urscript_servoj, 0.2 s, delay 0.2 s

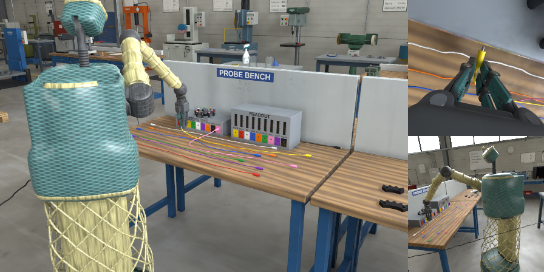R joints 120 -9 -35 97 54 -40 -15, 762 -449 63, 5 -5 -100, -67 -74 1, 13. Torso joints 702. Base. Camera -1618 -339 774, 94 -10 -32, -11 -99 -2
servoj([2.0976, -0.1566, -0.6093, 1.6884, 0.9477, -0.7001, -0.2607])
rq_move(226)
set_torso([0.702])
set_base([0.000, 0.000, 0.0000])

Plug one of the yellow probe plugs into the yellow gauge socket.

servoj([2.0787, -0.1445, -0.6212, 1.6478, 0.9378, -0.7031, -0.2465])
rq_move(255)
set_base([0.000, 0.000, 0.0003])
